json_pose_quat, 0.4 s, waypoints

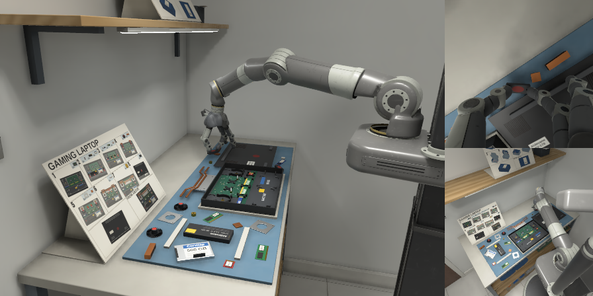R 802 -236 64, 11 -4 -99, -38 -92 0, 29, tips 0 -26 176, 30 100 174, 0 27 178, -30 100 174. Base. Camera 40 1160 593, 43 -84 -32, -89 -46 2
{"arm": {"position": [0.802, -0.236, 0.064], "rotation": [0.009, 0.979, -0.194, 0.059], "gripper": 0.029, "thumb": [0.000, -0.026, 0.176], "index": [0.030, 0.100, 0.174], "middle": [0.000, 0.027, 0.178], "ring": [-0.030, 0.100, 0.174]}, "base": [0.000, 0.000, 0.000]}

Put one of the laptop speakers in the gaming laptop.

{"arm": {"position": [0.795, -0.234, 0.081], "rotation": [0.010, 0.978, -0.200, 0.059], "gripper": 0.014, "thumb": [0.000, -0.007, 0.168], "index": [0.030, 0.097, 0.176], "middle": [0.000, -0.003, 0.166], "ring": [-0.030, 0.095, 0.176]}}
